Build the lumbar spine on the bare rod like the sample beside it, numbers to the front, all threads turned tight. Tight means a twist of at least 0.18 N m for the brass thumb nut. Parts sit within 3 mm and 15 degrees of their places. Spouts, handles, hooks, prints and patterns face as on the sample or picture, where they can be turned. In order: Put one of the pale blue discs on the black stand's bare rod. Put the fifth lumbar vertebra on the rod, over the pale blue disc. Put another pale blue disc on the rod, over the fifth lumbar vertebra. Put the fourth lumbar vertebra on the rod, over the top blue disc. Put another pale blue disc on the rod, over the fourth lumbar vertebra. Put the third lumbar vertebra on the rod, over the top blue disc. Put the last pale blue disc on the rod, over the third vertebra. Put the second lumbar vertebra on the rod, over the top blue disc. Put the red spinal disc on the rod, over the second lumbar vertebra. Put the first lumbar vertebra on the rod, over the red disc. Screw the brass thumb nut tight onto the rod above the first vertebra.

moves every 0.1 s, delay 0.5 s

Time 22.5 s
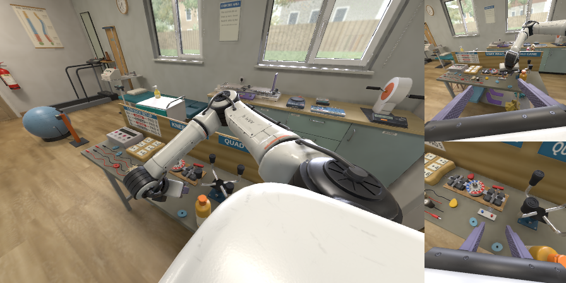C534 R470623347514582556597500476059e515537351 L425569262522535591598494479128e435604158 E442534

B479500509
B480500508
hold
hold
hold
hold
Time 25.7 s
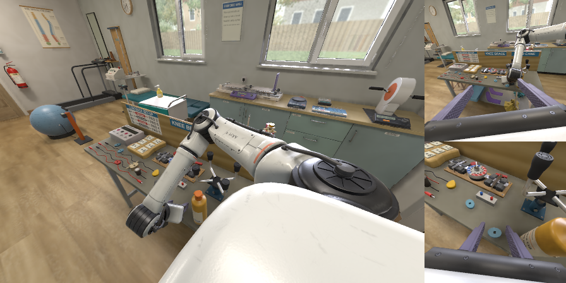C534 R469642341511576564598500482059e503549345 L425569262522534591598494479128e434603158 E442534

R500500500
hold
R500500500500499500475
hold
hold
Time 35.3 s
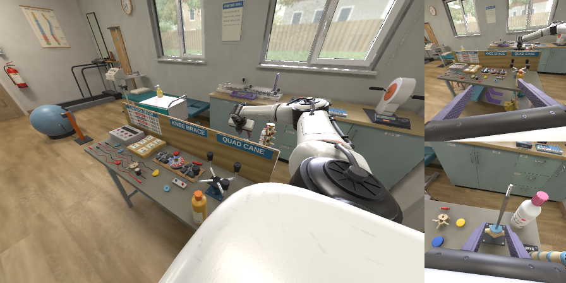C535 R555613442533577554585501448054e575542347 L425569262522534591598494479128e435604158 E442534

R467472469497499501500
R466474468497499501500
R465479466497499501500
R463484465497499501500e483490507
R462490463496499501500e481489507
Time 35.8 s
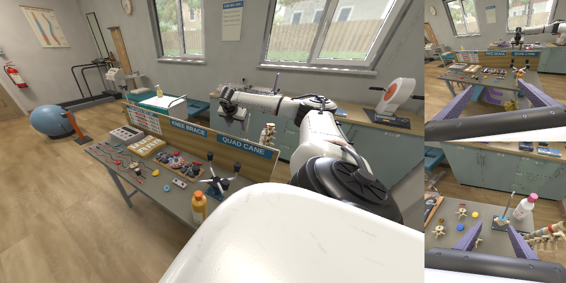C534 R538593428530579553586501450074e577540346 L425569262522534591598494479128e435604158 E442534

R462496462496498502500e479491507
R463502462497498502500e480492506
R463507462497498501500
R463511462496499501500
R463514462496499502500
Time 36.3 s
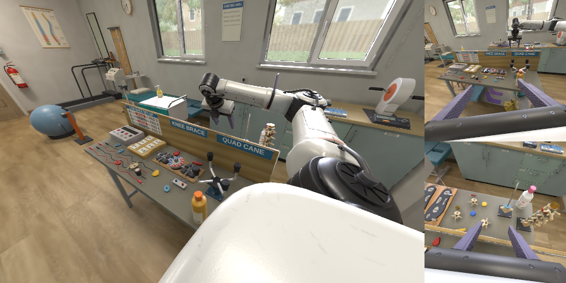C535 R519582410527582550588500452074e571538349 L425570262522535591598494479128e435604158 E442534

R464515463496498502500
R465516463497498502500
R465517463497498502500
R465519463496498501500e465496501
R465521464496498501500
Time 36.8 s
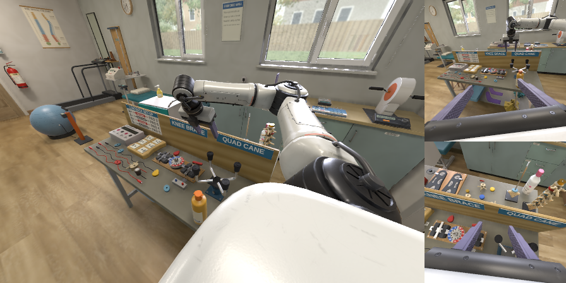C534 R498584388524586546589500454074e558532353 L425569262522535591598494479128e435603158 E442534

R466521464497498502500
R468523464497498502500
R468524465496498502500
R468526465496499502500
R469527465497499502500
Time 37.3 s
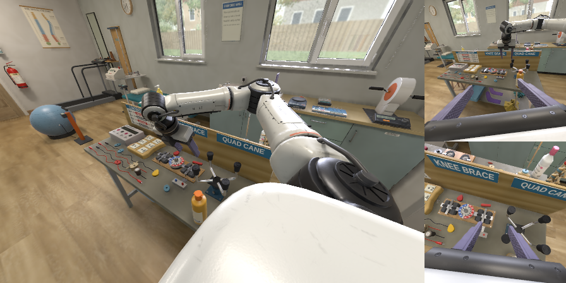C535 R478593368520589542591500458074e540531355 L425569262522535591598494479128e435603158 E442534

R469528466497498502500e466510489
R470528467496498502500
R473525470497498501500
R477522474498498501500
R484516481498499502500
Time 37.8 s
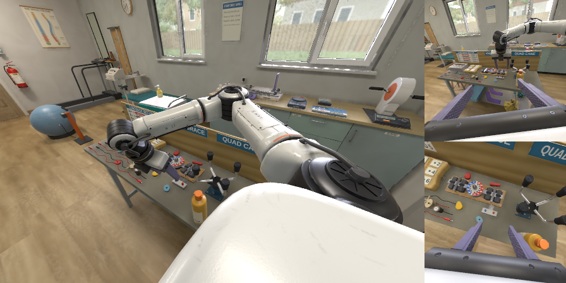C535 R460607348516592537592500460074e520534352 L425569262522535591598494479128e435603158 E442534

R491509489
R495503495499499501500
R498501499
hold
hold
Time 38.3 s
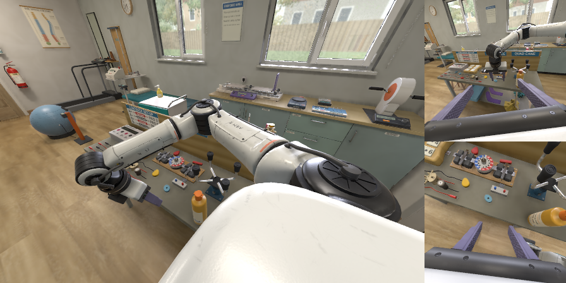C534 R445621331514593533593499463074e501541345 L425569262522535591598494479128e435603158 E442534

hold
B505500499
B514500496
B524500493
B533500490
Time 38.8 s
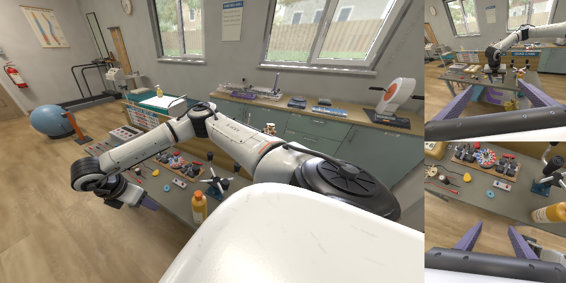C534 R443623329512594532593500464074e499543343 L425569262522534591598494479128e435604158 E442534

B542499488
B549499487
B555499485
B560499483
B564499482
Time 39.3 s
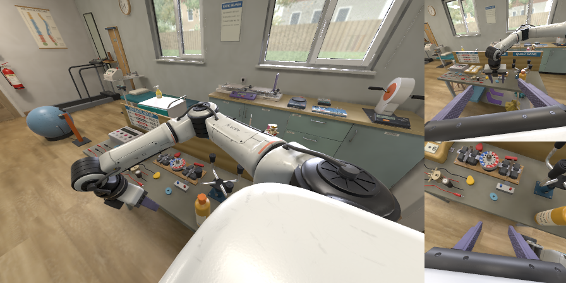C534 R443623329512594532593500464074e500543342 L425569262522534591598494479128e436604157 E442534

B566499481
B566499481
B565499481
B563499482
B560499483
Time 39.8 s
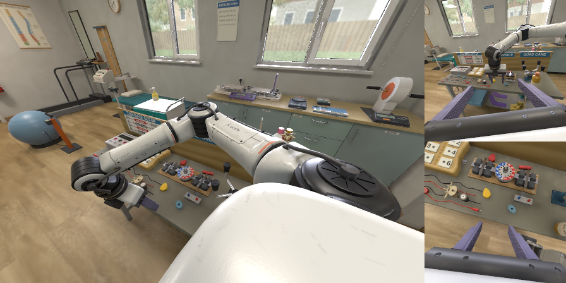C534 R443623329512594532593500464074e501543342 L425569262522534591598494479128e438604156 E442534

B555499485
B549499486
B542500488
B534500490
B524500493
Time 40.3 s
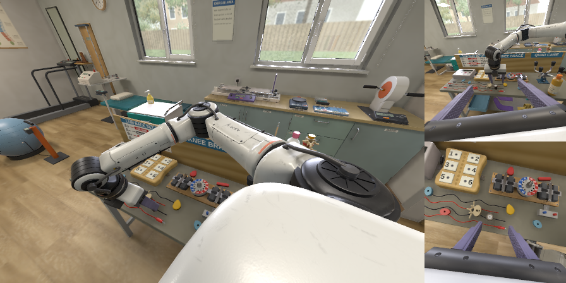C535 R444623329512594532593500464074e501543341 L425569262522535591598494479128e438603156 E442534

B515500496
hold
hold
hold
hold
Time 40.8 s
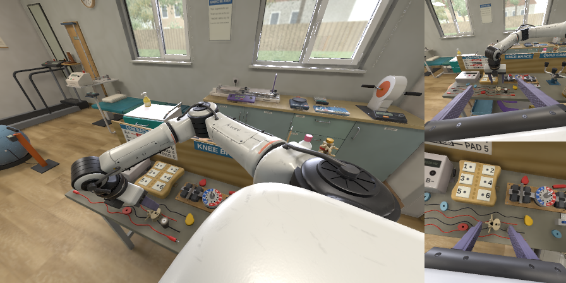C535 R444623329512594532593500464074e501543342 L425569262522535591598494479128e436603157 E442534

hold
R501507501
R502514502
R503523503500501500500
R503528503
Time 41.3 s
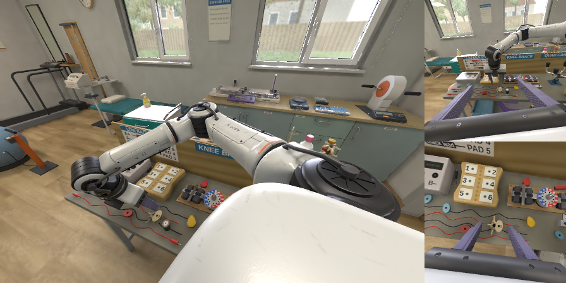C534 R443623329512594532593500464074e499543344 L425569262522534591598494479128e434604159 E442534

R502524502
R500515501
R500507500500500500500
hold
hold
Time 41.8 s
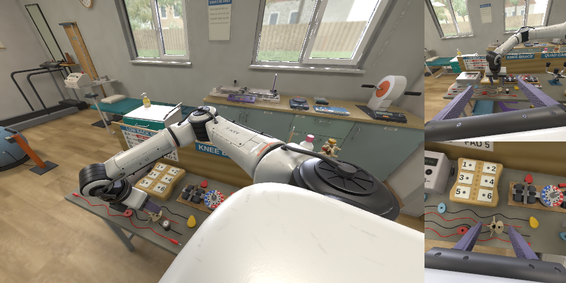C534 R444630330513594532593500463074e499546343 L425569262522535591598494479128e435604158 E442534

hold
R499505501
R498511502
R498518501
R499521500
R500518500
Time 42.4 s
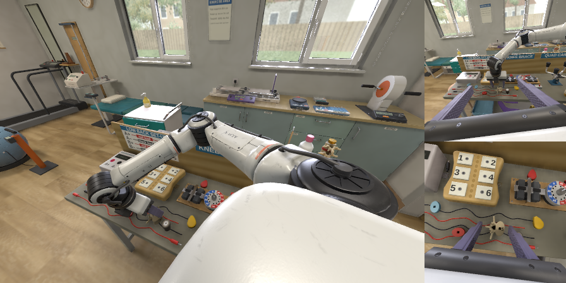C534 R445636331513594532593500463074e499550343 L425569262522534591598494479128e435604158 E442534

R500511500
R500505500
hold
hold
R500500500500500500482
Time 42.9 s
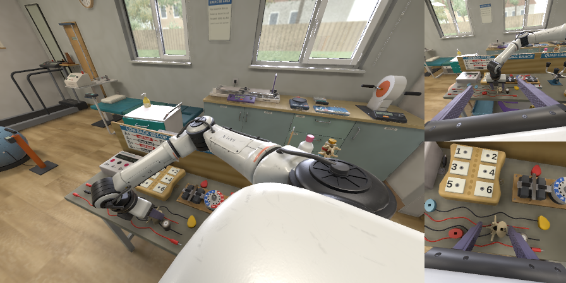C534 R444643331513594532593500463074e498554341 L425569262522535591598494479128e435604158 E442534

hold
hold
hold
hold
hold
hold
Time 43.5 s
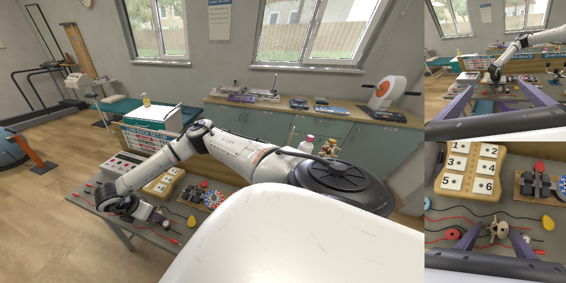C534 R444647331513594532593500463074e498555341 L425569262522534591598494479128e435604158 E442534

hold
R500492500
R502483501
R510471504500497500500
R520462508500493500500
R528459511500491499500e532472520
R533461514500489499500
R536463517500488499500
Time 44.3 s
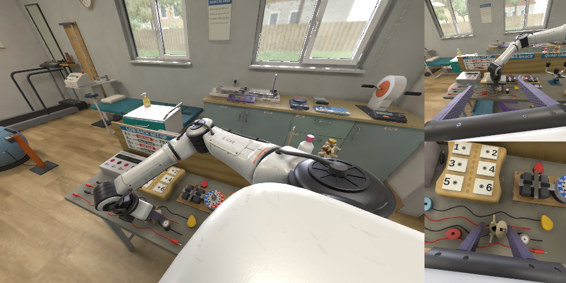C535 R444644331513594532593500463063e498555341 L425569262522534591598494479128e435604158 E442534

R537465519500488499500
R538467520500488499500
R538468521500488499500
R539468521500488499500
R539469521500488499500
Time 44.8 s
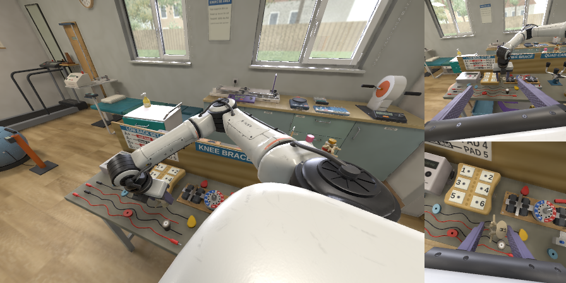C534 R458623337506594534598501479063e513542350 L425569262522534591598494479128e435604158 E442534

R540470521500488499500
R540470520500488499500
R541472520501488499500
R542473519501488499500
R544475519500488499500
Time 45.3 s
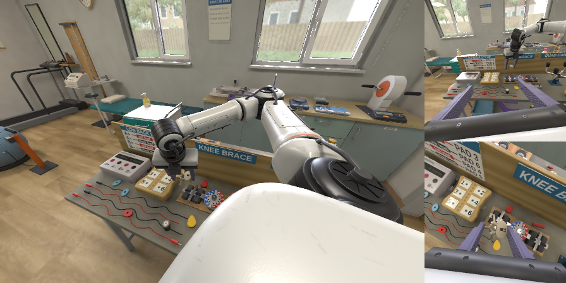C535 R479605348498594534600501503063e545536355 L425569262522534591598494479128e435604158 E442534

R545477518500487499500
R546480518500487499500e540524467
R547482517500487500500
R548484517500487499500e530514466
R549486517501488499500e528502465
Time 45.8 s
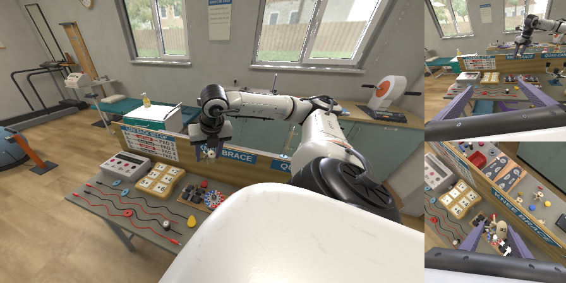C535 R502589359491594533597500526063e579540345 L425569262522534591598494479128e435604158 E442534

R549488517501488499500e525493465
R549489518500487499500e523490466
R550491518500487499500e517492472
R550492518501488499500e512492478
R550493518501488499500e508494484
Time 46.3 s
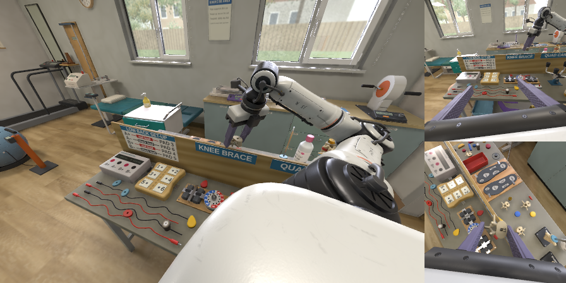C535 R529578368483594529587501549063e600551326 L425569262522534591598494479128e435604158 E442534

R550494518500487499500e506490488
R550496518500487500500e504487492
R550496519501488500500e501487500
R551496518501488499500e499483503 Le499501501
R550497518501488498500e496478509
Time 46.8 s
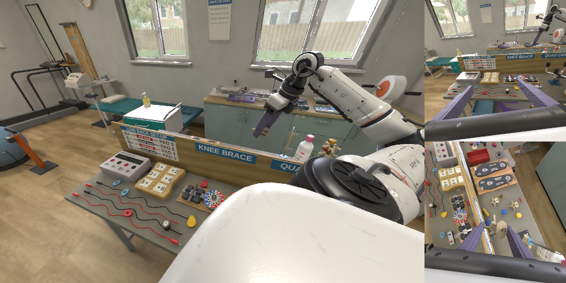C535 R557573378476594525573500568063e611547309 L425569262522534591598494479128e435604158 E442534

R550497519501488499500e493476513
R550498519501488499500e488481522
R545503516501489498500e485487527
R537508513500491498500e481493529
R523510509500494499500e485498521
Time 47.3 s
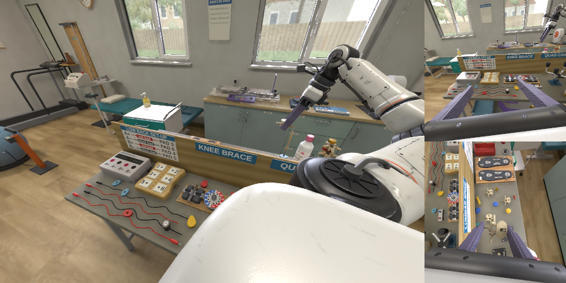C535 R585570388470594518554501584063e612539307 L425569262522534591598494479128e435603158 E442534

R509512504e495503508
R502509501e501502500
R500504501500500499500
hold
hold
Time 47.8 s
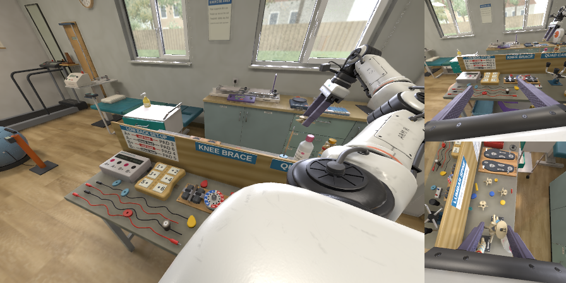C535 R609571396467594513537500593063e605530320 L425569262522534591598494479128e435603158 E442534

hold
R494500502
R489501504500499500500
R486502506
R485504506500499500500
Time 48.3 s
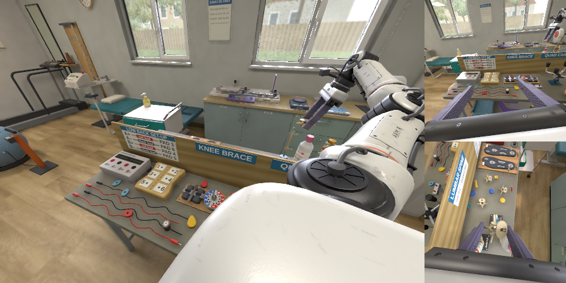C535 R610575397468594512536500593063e604531322 L425569262522535591598494479128e435604158 E442534

R487505505
R491505504500499501500
R496507502
R499509500
R500510500
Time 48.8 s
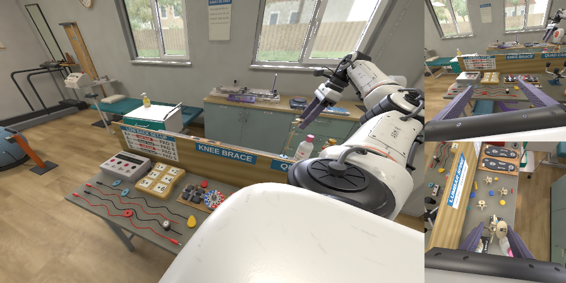C535 R605575399468594512535500594063e603532322 L425569262522535591598494479128e435604158 E442534

R501511500
R500513500
R500515500
R500519500
R500524500
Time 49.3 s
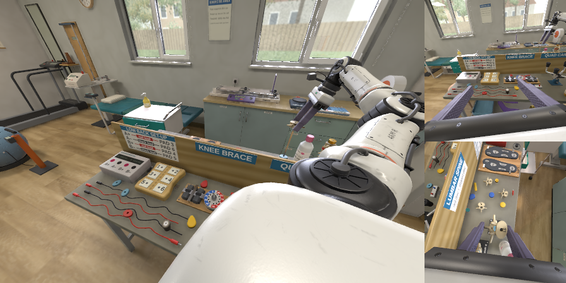C535 R602580400468594511534500594063e603534322 L425569262522535591598494479128e435604158 E442534

R500531501e503514497
R500536501e502517497 Le499499500
R500538501
R500538501
R500537501
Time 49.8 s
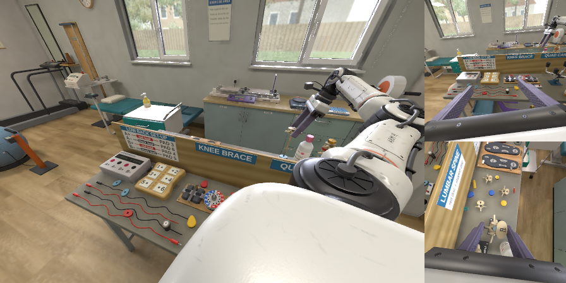C534 R602589400467594512534500594063e605537321 L425569262522534591598494479128e435604159 E442534

R500536501
R500533501
R500528501
R500519501
R500511501
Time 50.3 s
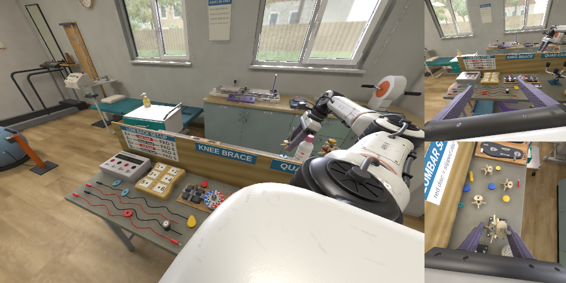C534 R602609400467594511534500594063e606545320 L425569262522534591598494479128e435603158 E442534

hold
R500501501500500499513
hold
hold
hold
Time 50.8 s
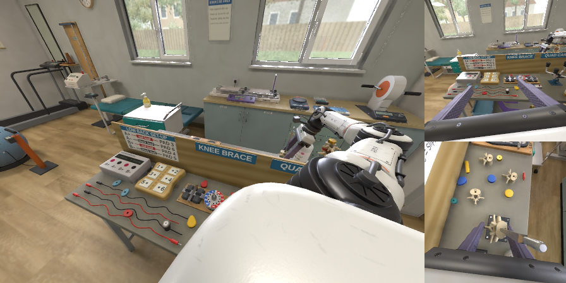C534 R602624400467594511534500594063e604550321 L425569262522534591598494479128e435604158 E442534

hold
hold
hold
hold
hold
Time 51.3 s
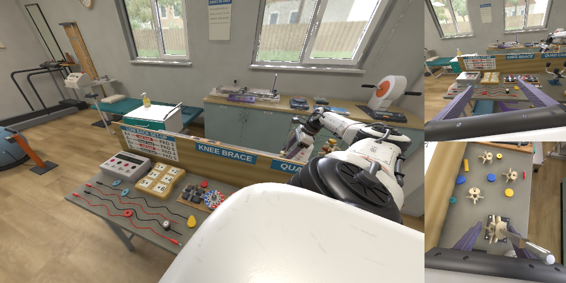C535 R602625400468594511534500594076e604550321 L425569262522534591598494479128e435604158 E442534

hold
R501500499
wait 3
R501492500e501500498
R501482500e502497496
R500469504501500501500
R497458510501500502483
R486456514500500503500
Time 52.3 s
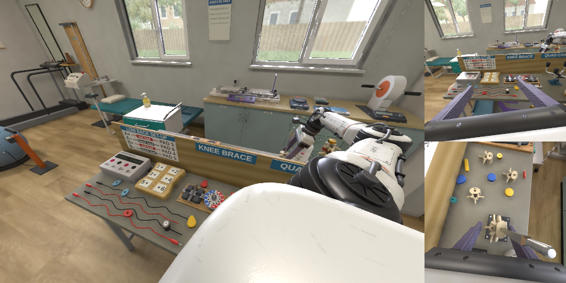C534 R602625400468594511534500594076e604550321 L425569262522534591598494479128e435603158 E442534

R472459514501500503500
R460465508501500502500
R453472500501500502500e505498493
R450479494e506501492
R449482490500500502500e505501492
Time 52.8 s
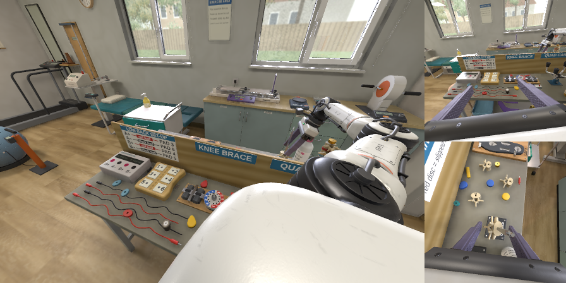C534 R602612402467593512534499594076e604546321 L425569262522534591598494479128e435603158 E442534

R448484488500500503500e503501496
R447487487
R447488486
R448488485500499502500
R448489485
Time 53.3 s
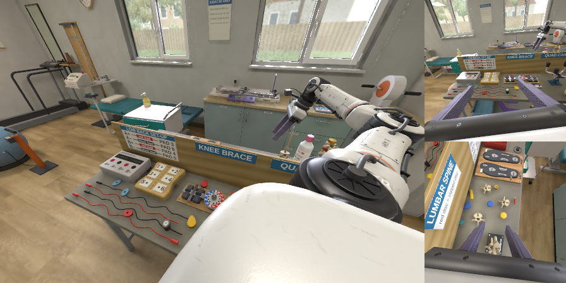C534 R580594405464592514534499594059e605542321 L425569262522534591598494479128e435603158 E442534

R447490485500500502500e493501510
R447491484500500502500
R448491483
R448493483500500502500
R448494483
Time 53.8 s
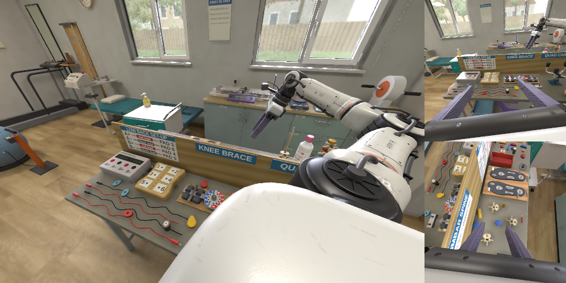C534 R551586397462591514534500594059e606542320 L425569262522535591598494479128e435604158 E442534

R448495484501500502500
R448497483
R447499484
R447502484500499501500
R447505485500500502500
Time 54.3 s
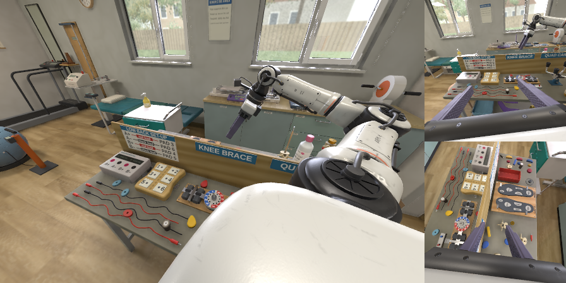C534 R522581388460590515534500594059e600540327 L425569262522534591598494479128e435603158 E442534

R447507485500500502500
R448510486
R448512488
R449515488501500502500e460501516
R449517489e460500513 Le500500500
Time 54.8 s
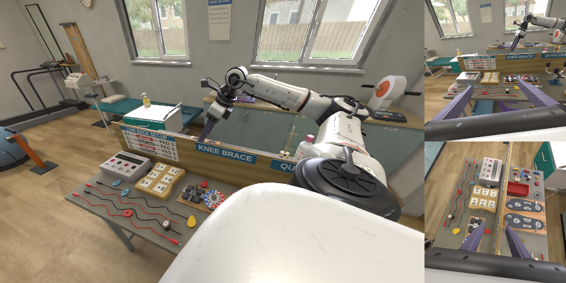C534 R492580379458590515534499594059e587539340 L425569262522535591598494479128e435603158 E442534

R450519490
R450520491
R451523491500500501500
R452524492501500502500
R452525492
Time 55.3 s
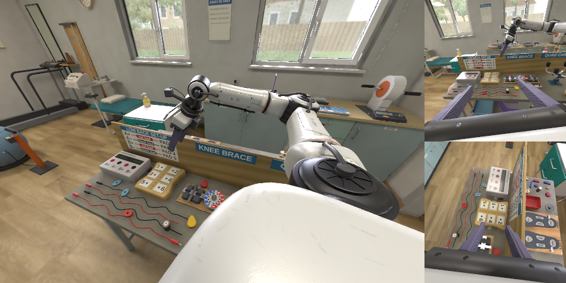C535 R463587371456589516534500594059e566540351 L425570262522535591598494479128e435604158 E442534

R453526492
R453527493
R453528494501500502500
R455529494
R457531494
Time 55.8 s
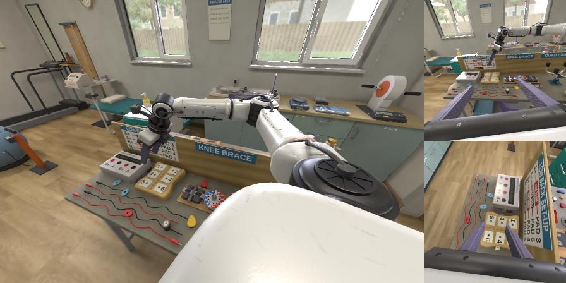C534 R435598366455588516534500594059e540543355 L425569262522535591598494479128e435603158 E442534

R465537495
R475542497
R488543500
R497541502
R501531503
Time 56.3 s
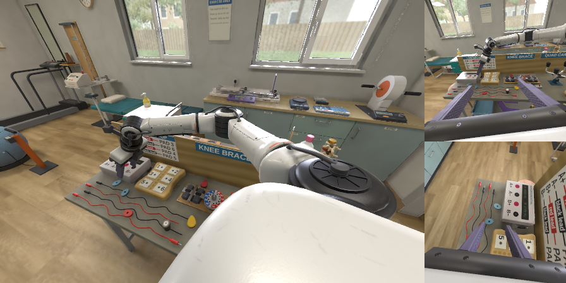C535 R408614362454587516534500594059e515550350 L425569262522535591598494479128e435603158 E442534

R501519502500500501500
R501509501
hold
hold
hold
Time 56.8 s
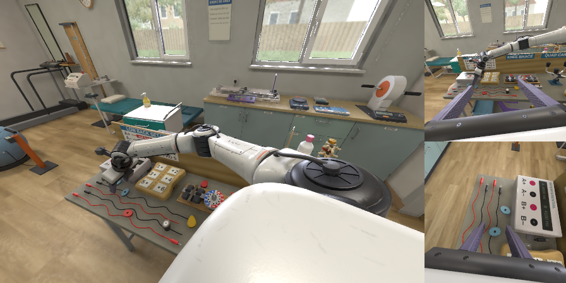C534 R397636360454587517534500594059e501561341 L425569262522535591598494479128e435603158 E442534

hold
R500506501
R499511501
R499512500
R500510500
R500506500
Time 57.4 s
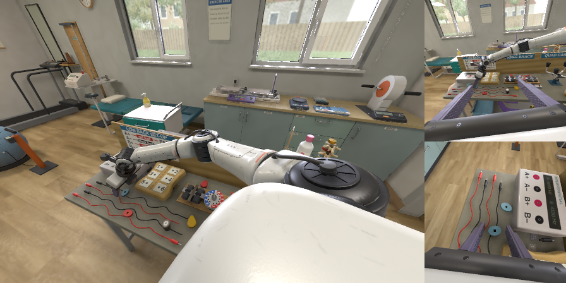C534 R397641360453587517534500594059e501563340 L425569262522534591598494479128e435603158 E442534

hold
hold
R500500500500500500475
hold
hold
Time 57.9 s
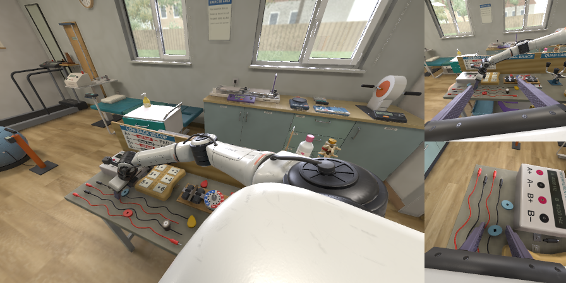C534 R397646360453587517534500594059e500566339 L425569262522534591598494479128e435603158 E442534

hold
hold
hold
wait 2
R500493500
R500482500
